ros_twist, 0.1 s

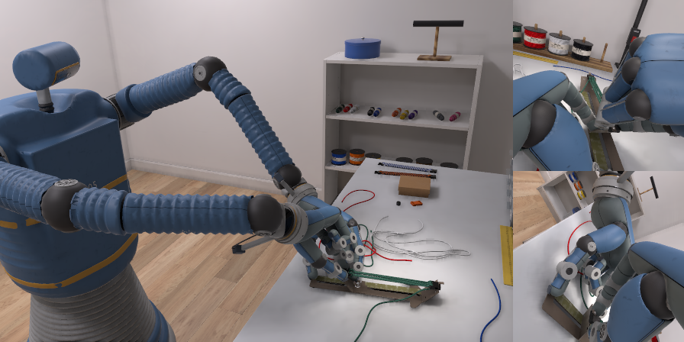R 972 -13 65, 53 19 -83, -9 98 16, 3, tips 24 55 197, 31 95 200, 11 72 101, -19 69 90. L 945 15 27, 22 -70 -68, -97 -24 -7, 51, tips 29 -22 198, 27 -127 200, 11 -72 101, -19 -69 90. Camera 1231 -939 729, -43 82 -39, 89 44 -4

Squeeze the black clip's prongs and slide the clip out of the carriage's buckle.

right_twist: {linear: {x: -0.003, y: 0.001, z: -0.007}, angular: {x: -0.42, y: -0.03, z: -0.01}}
right_gripper: {position: 0.000}
right_thumb: {thumb_x: 0.000, thumb_y: 0.000, thumb_z: 0.000}
right_index: {index_x: 0.000, index_y: 0.000, index_z: 0.000}
right_middle: {middle_x: 0.000, middle_y: 0.000, middle_z: 0.000}
right_ring: {ring_x: 0.000, ring_y: 0.000, ring_z: 0.000}
left_twist: {linear: {x: 0.001, y: -0.006, z: 0.000}, angular: {x: 0.00, y: 0.00, z: 0.00}}
left_gripper: {position: 0.037}
left_thumb: {thumb_x: 0.000, thumb_y: 0.000, thumb_z: 0.000}
left_index: {index_x: -0.005, index_y: -0.014, index_z: 0.006}
left_middle: {middle_x: 0.000, middle_y: 0.000, middle_z: 0.000}
left_ring: {ring_x: 0.000, ring_y: 0.000, ring_z: 0.000}
